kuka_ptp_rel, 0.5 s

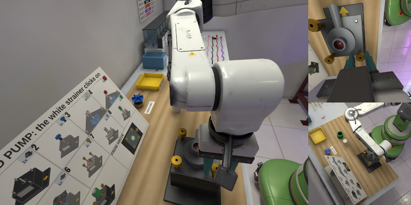R joints 17 84 -103 113 -101 80 7, 621 247 139, 0 0 -100, -100 -1 0, 33. Torso joints 451. Base. Camera 691 446 494, 23 -74 -63, -97 -21 -10

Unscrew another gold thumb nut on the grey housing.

PTP_REL {A1 1.03, A2 -4.85, A3 3.53, A4 0.07, A5 -3.06, A6 5.35, A7 58.60}
